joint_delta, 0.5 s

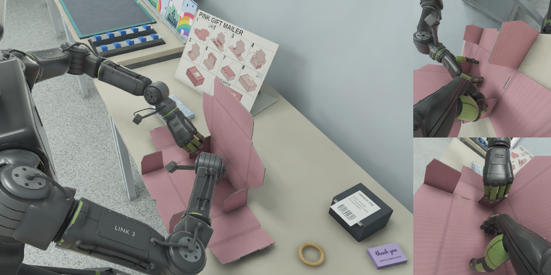R joints 52 26 -73 86 62 -50 -10, 487 -8 816, 0 0 -100, 45 89 0, 69, tips 14 4 124, 22 89 125, 5 87 124, -12 90 121, -28 91 108. L joints 58 47 -80 95 83 -35 -70, 509 131 846, 52 -3 -85, 13 99 4, 0, tips 15 -41 124, 19 -54 126, 5 -52 125, -12 -50 121, -28 -49 109. Torso joints 456. Base. Camera 149 -746 1733, 32 68 -66, 90 -43 -1

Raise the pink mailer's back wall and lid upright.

R491499494484498507492499t501502501i499499501m499502501r500500500 L494491499478511502484501t505473487i501520491m500504498r500503498l500499500 B500500500
